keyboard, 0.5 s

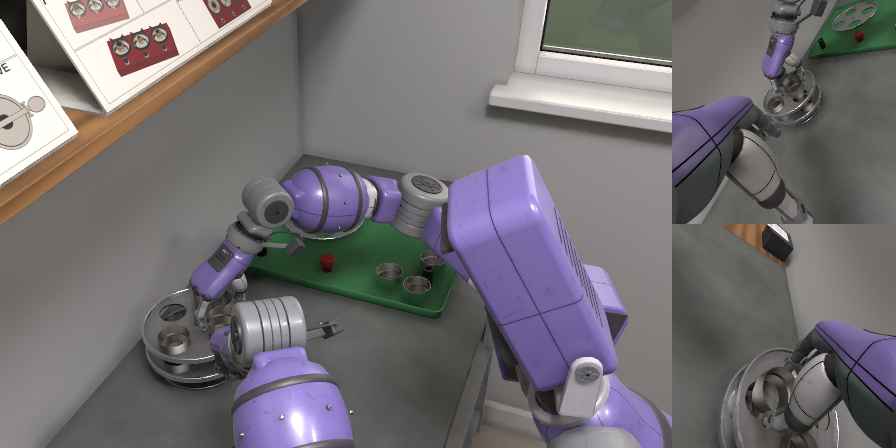R -201 822 921, -9 99 10, -77 0 -64, 31, tips 15 14 124, 15 77 126, 6 44 63, -11 42 56. L -116 725 672, 0 100 0, 50 0 -86, 66, tips 15 8 124, 15 -102 125, 6 -44 74, -10 -40 66. Base. Camera 952, 0 57 82, 100 0 0

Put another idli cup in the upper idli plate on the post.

R> f24 z2 thumb -1 -15 1 index -1 14 2 L> x1
